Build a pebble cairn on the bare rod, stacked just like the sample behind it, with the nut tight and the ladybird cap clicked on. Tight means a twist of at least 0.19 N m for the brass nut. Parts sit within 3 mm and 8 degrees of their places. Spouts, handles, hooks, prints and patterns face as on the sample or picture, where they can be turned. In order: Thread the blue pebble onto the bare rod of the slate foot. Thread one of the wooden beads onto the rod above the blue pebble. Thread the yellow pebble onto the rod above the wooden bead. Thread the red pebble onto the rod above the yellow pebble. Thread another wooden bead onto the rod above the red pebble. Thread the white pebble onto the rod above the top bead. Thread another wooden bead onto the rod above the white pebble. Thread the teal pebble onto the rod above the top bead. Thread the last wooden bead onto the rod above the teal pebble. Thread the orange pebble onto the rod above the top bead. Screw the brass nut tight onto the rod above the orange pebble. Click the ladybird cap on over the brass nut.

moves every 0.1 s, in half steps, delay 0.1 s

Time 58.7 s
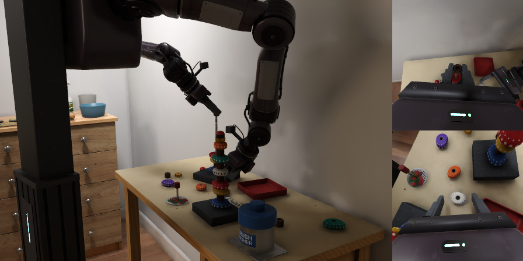C512 R520608544454582535561500579068e544488474 L517558586567571522531500405020e415491626

hold
hold
R498500499 L498512499
L500526500
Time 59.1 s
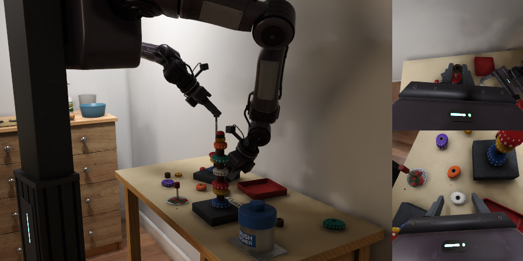C512 R520608544454582535561500579068e544488474 L517560586567571522531500405020e416491626

L500534500
L500540500
L499556502501500498500
R497502501 L499568502500500496500
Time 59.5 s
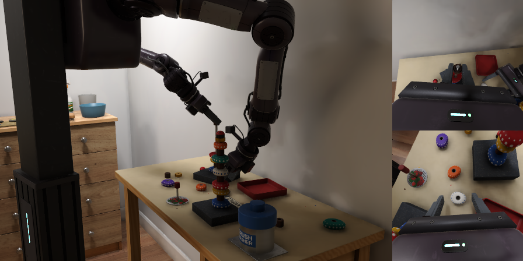C512 R520608544454582535561500579068e544489474 L517569586567571522531500405020e417493625

R495510504 L497576501501500494500
R492520505 L497578501
R490528505 L497566498502500497500
R491530504 L496550500
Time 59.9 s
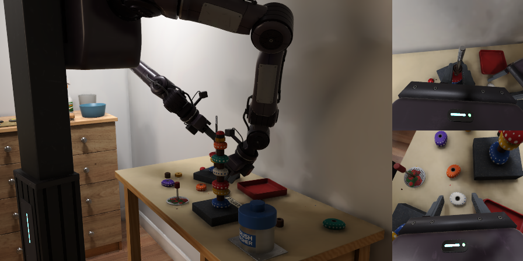C512 R519612545454582535561501579068e543492477 L517585586569569523531500405020e421498621

R494526501 L497536498499500497500
R497520501501500498500 L497522498
L497510498
hold
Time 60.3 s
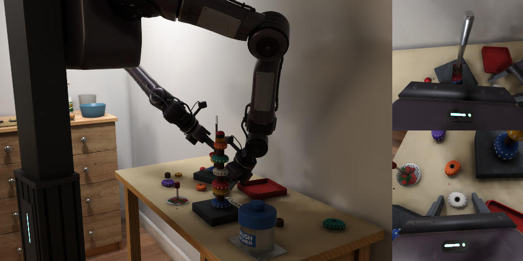C512 R518617546455582535561500579068e541495479 L517591586570568523531500405020e422500619

R497498501
R497500501500500500460 L497498501500500500520
R498500499500500500460
R498498499500500500460
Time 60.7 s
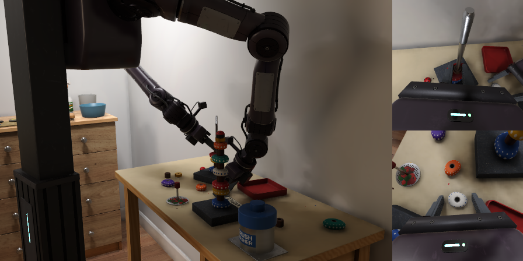C512 R518617546455582535561500579068e541495479 L517591586570568523531500405020e422500619

hold
R497498501500500500460
R497498501500500500460
R498498499500500500490
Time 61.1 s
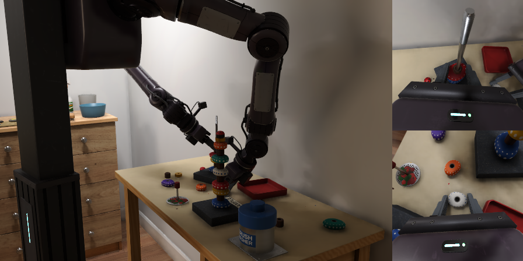C512 R518617546454582535561500579047e541495479 L517591586570568523531500405040e422500619

R498498499500500500490
R498498499500500500490
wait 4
R497480501501506498500 L484488495e499490506
R499456502501512498500 L468476492
R505432508500520500500 L450464486
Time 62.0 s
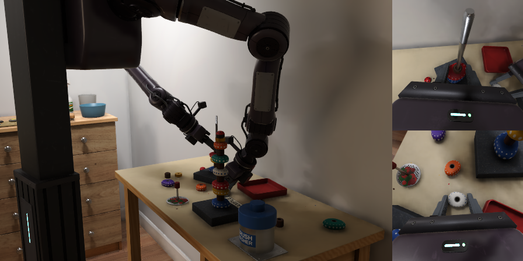C512 R518614546456582537564500577047e542492475 L515590586570568523531500405040e421498621

R510418513499528502500 L437462485499500502500
R520418524500532500500 L426486494499500506500
R526430530500534500500 L419514506496500510500
R530436535500536500500 L410536513496500514500e445502513
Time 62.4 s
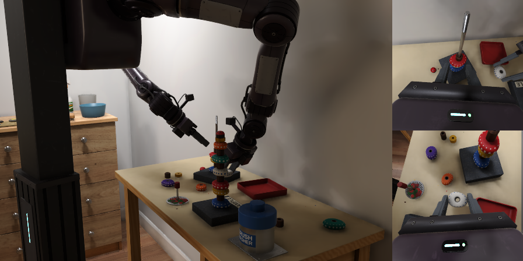C512 R522597550465582546579500561047e544484465 L501585584567571522531500405040e412494626

R530438535500538500500 L406544515496500514500e431512509
R525438532500536500500 L402548515493500515500e418522504
R517438529500536500500 L403550516495500516500e412524498
R508438529500536500500 L413552515497500512500e433518494
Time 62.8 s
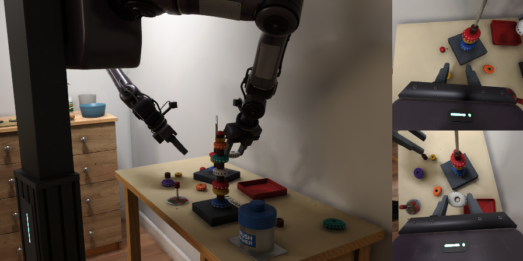C512 R529584557479582553593500537047e543480459 L481595587559579519531500405040e395498627

R500438526500536500500 L431554514496500510500e458514493
R494440525500536500500 L464548509498500508500e476520490
R486440522500536500500 L491536506e495522490
R479440520501536498500 L501520503
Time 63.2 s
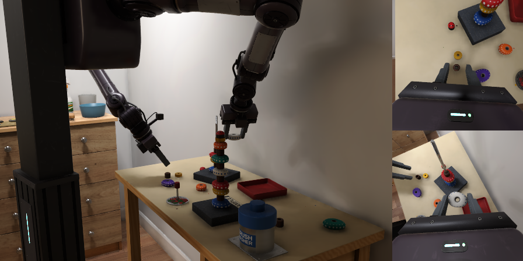C512 R529571563494582557600500509047e543477457 L469606590553583517531500405040e389502625

R470440519500538500500
R466438521500538500500
R466440524500536500500
R470450533500534500500e515486575 L498498499
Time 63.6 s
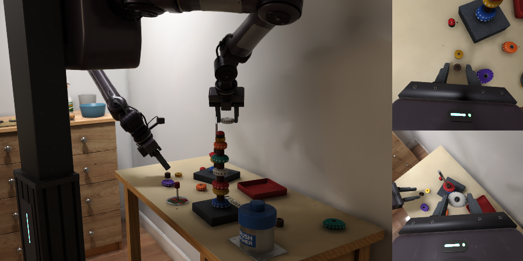C512 R523557567511582556598500481047e545476464 L469608590553583518531500405040e389503625

R477462542500530500500
R481476542500522500500
R488490539500516500500
R490502543500514500500
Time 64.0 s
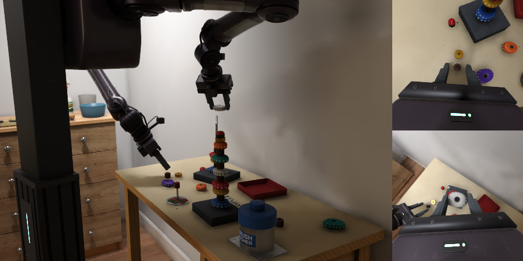C512 R518551577522582553593500462047e546474482 L469608590553583517531500405040e389502625

R490512548500512500500
R493520538500508500500
R495522523
R496514510
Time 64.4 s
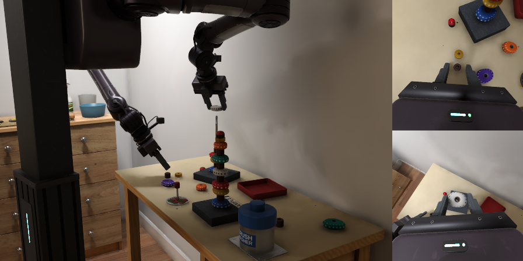C512 R517554586526582551589500455047e544477493 L469608590553583517531500405040e389502625

hold
hold
hold
hold
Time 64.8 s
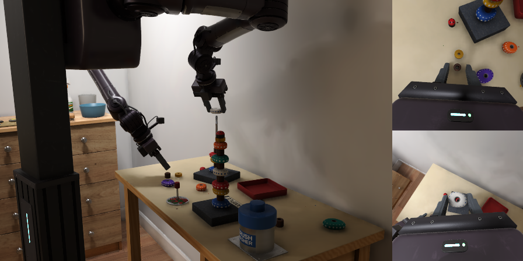C512 R516555587526582551589500455047e544478493 L469608590553583518531500405040e389502625

hold
R499498497
R500498496
hold
hold
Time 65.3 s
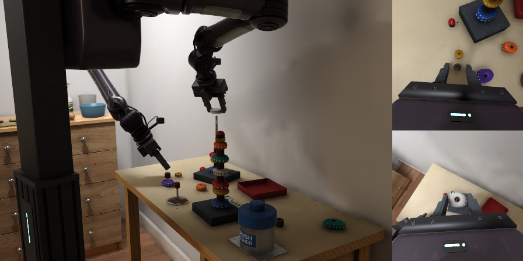C512 R517555587526582551589500455047e544478493 L469608590553583518531500405040e389502625

hold
R499506497500502500500
R499512497
R498514499
R498512499
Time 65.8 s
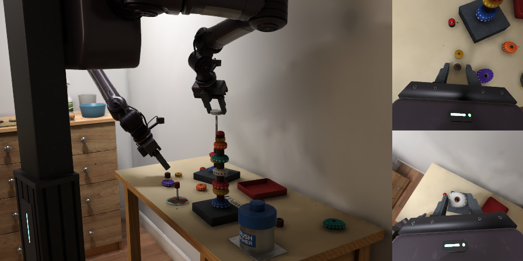C512 R517557587526582551589500454047e544479493 L469608590553583518531500405040e389502625

hold
R499502497
hold
hold
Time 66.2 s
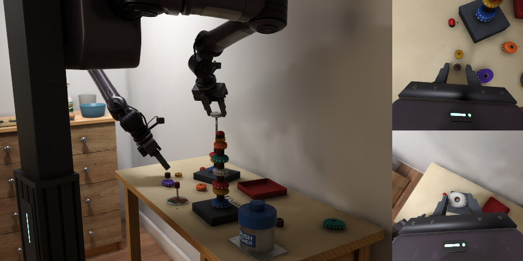C512 R517559587526582551589500455047e544479493 L469608590553583518531500405040e389502625

R498510496
R498528496
R498548499
R500562500e493524507 L499500497
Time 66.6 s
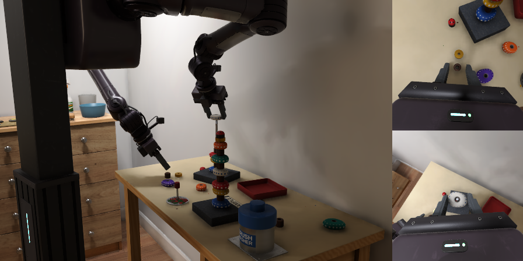C512 R517564587526582551589500454047e543482494 L469608590553583518531500405040e389502625

R499572497e492524509 L504510500
R499574497e491526511 L509522501
R499564497 L507528500
R498550496 L504530500
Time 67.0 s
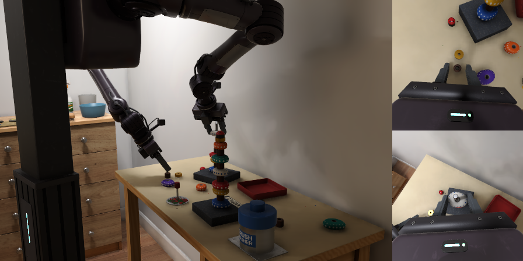C512 R517580587526582551589500454047e541488496 L470611590553583517531500405040e392505623

R498534496 L503526499
R498522496 L501520498
R499510497 L498510499
hold
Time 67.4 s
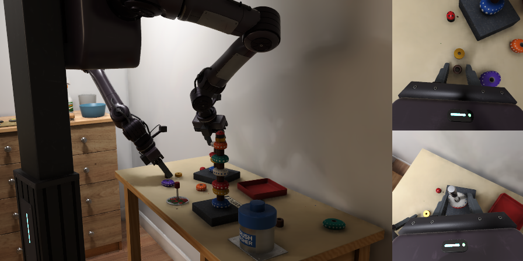C512 R517587587526582551589500454047e540490497 L471617591553583518531500405040e393507622

hold
R498498499500500500521 L498500499500500500460
hold
hold
hold
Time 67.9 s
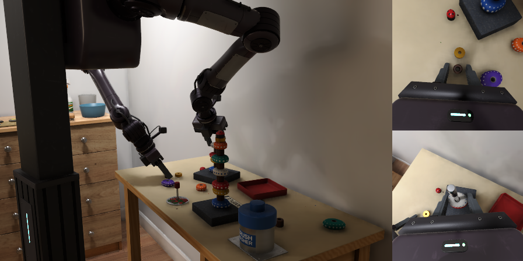C512 R517587587526582551589500454064e540490497 L471617591553583517531500405027e393507622

hold
hold
hold
hold
R496484488 L501478498
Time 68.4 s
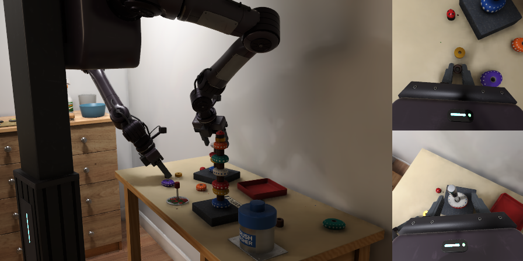C512 R516587587526582551589500454068e540490497 L471617591553583517531500405019e393507622

R489468477 L501456498
R483452463 L508432498
R481444455 L519412495
R496454453 L534404495499500502500
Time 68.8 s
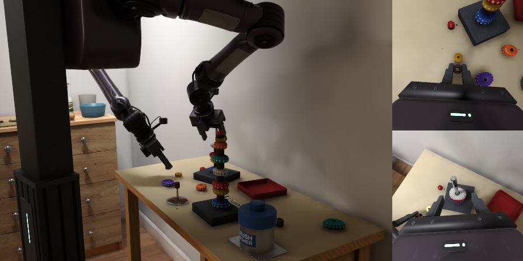C512 R513577580526582551589500455068e543487490 L473603590553583517531500405019e389501625

R518474452499496502506 L544406494
R544498447496492502500 L553408495
R565514444496488502500 L556408492501500503500
R576522441496488502500e505472423 L557408491500500504500e549486509
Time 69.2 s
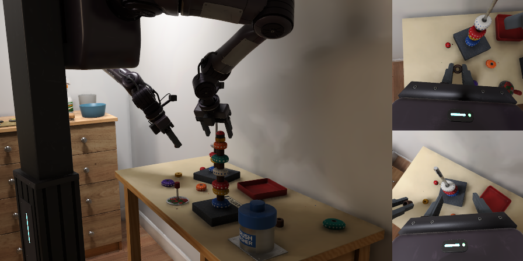C512 R524577567521584550592500461074e545481476 L486580589552584517531500405019e392496627

R580522439497488501500e498476431 L554408493
R579522436497486501500 L551408494500500504500
R578522435494486501500 L551412494
R573522435494488501500 L555418494
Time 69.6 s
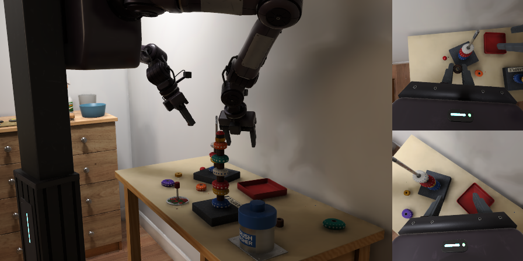C512 R540581555516585550595500469074e544477460 L497562588551585516531500405019e405493628

R571522434494488501500e486500447 L558428493499500502500
R572522429494486501500 L551452494
R568524424494486501500 L544476494
R562522423496488500500 L543496496
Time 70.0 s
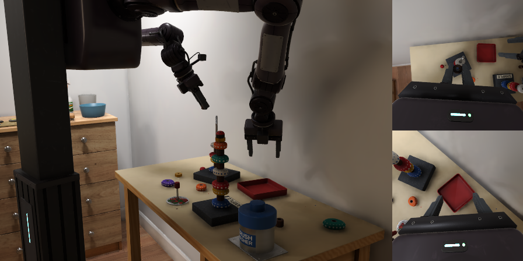C512 R556587539510587548598500479074e541476449 L509551587550585516531500405019e418489626

R558522421496488500500 L544508497
R555522419496488500500 L534520498500500500500
R552522415494488501500 L520524498
R549522413494488501500 L507516500
